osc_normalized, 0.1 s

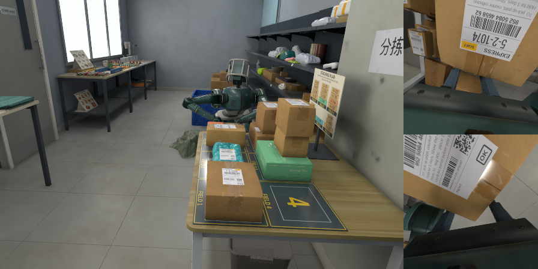R 329 -267 455, -5 -3 -100, 55 -83 0, 76. L 430 -85 455, 18 3 -98, -97 15 -17, 44. Base. Camera 2442 -767 1307, -93 16 -34, 17 99 3

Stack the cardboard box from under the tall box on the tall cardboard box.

[0.000, -0.001, -0.031, 0.000, 0.000, 0.000, -0.28, 0.002, -0.007, -0.032, 0.000, 0.000, 0.000, 0.20, 0.000, 0.000, 0.000]
